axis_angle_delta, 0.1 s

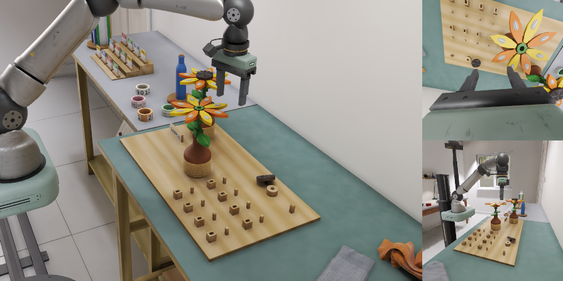R 575 -219 274, -1 -1 -100, -31 95 -1, 65. Base. Camera -49 -1157 816, 44 73 -52, 87 -49 5

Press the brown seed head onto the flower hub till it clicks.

position: 3.0 -2.3 -1.5; rotation: -0.01 -0.01 1.00 9.8
